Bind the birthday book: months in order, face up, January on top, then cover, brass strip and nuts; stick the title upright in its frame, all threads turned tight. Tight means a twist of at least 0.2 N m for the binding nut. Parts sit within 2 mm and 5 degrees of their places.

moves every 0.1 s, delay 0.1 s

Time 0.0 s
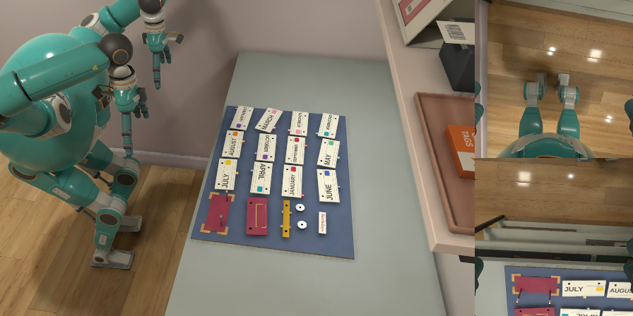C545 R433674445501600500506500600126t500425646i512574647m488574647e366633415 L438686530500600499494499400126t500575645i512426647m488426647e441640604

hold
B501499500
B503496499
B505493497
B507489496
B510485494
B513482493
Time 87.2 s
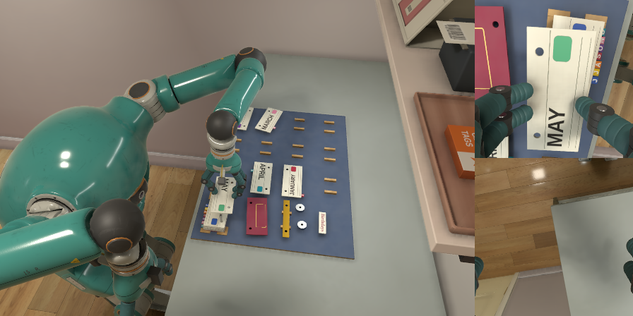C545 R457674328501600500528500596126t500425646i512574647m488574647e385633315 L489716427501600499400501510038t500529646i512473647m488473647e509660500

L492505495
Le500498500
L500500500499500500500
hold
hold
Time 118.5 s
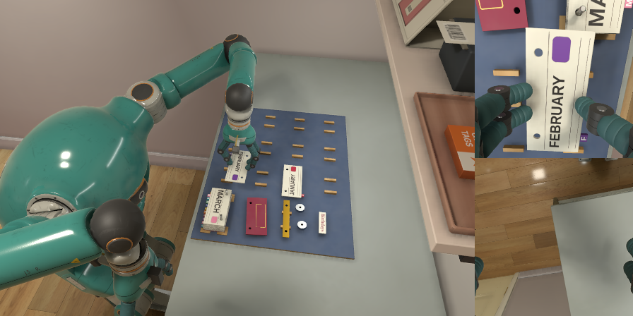C545 R457674328501600500529500596126t500425646i512574647m488574647e385633315 L498715451500600500402500519039t500528646i512473646m488473646e499665529

L474501443e524496438
L474503449e516494442
L479505463
L487507478
L495505491499499500500
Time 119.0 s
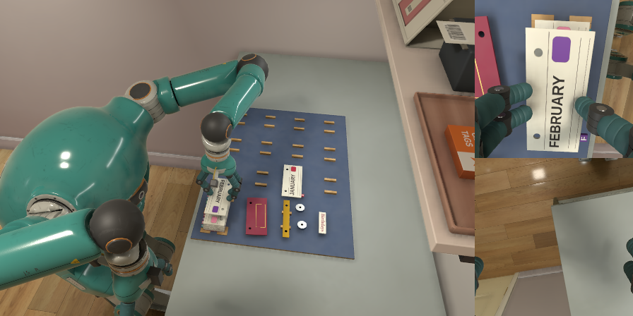C545 R457674328501600500528500596126t500425646i512574647m488574647e385633315 L485717425500600500402500517039t500528646i512473646m488472646e510664497

hold
hold
hold
L500501500
L500503500
L500504500
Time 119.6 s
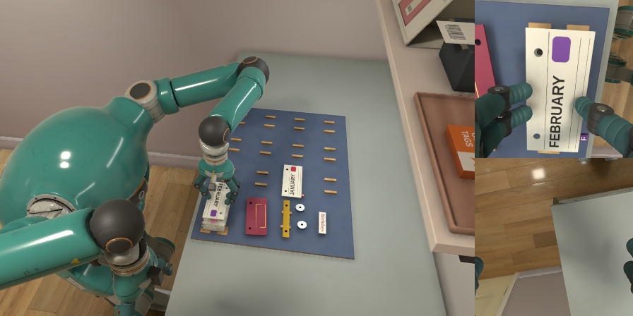C545 R457674328501600500528500596126t500425646i512574647m488574647e385633315 L484718424500600499401500517039t500528646i512473646m488472646e511665495

L500504500
L500505500
L500506500
L500508500
L500510500
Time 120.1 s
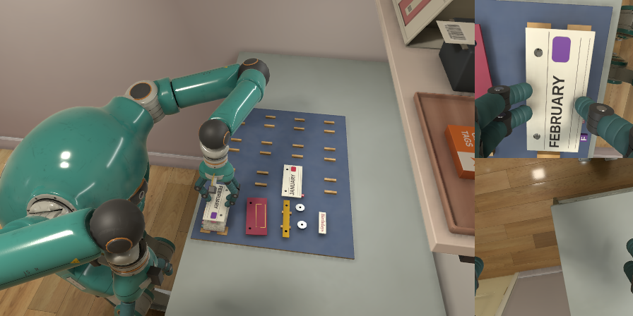C545 R457674328501600500528500596126t500425646i512574647m488574647e385633315 L484720424500600499401500517039t500528646i512473646m488472646e511666495

L500509501
L499510501t500494499i500504500m500504500
L500510501t500492498i500505500m500505500
Lt500491498i500506500m500506500
hold
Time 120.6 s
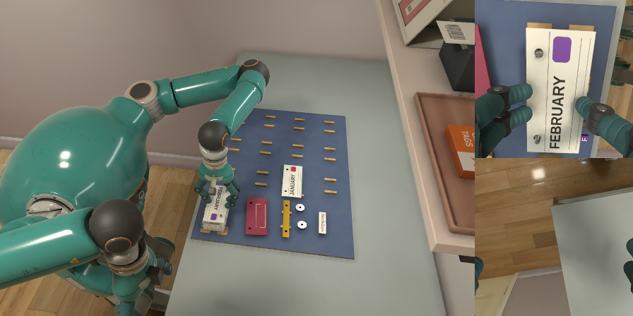C545 R457674328501600500528500596126t500425646i512574647m488574647e385633315 L484722424502600498401502517039t500529646i512473646m488473645e511667495

hold
L500506501
L499503501
L500500501
L500498501
Lt500493498i500506499m500506499
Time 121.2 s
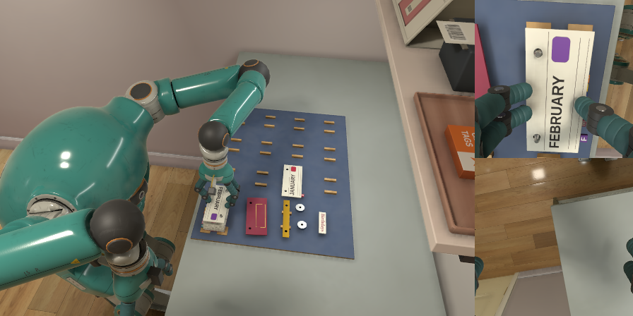C545 R457674328501600500529500596126t500425646i512574647m488574647e385633315 L484721424501600499401501517039t500528646i512472647m488472647e511667495

Lt500494498i500505499m500505499
Lt500495499i500504499m500504499
Lt500496499i500503499m500503499
hold
L499504500
L499507500
L500508500
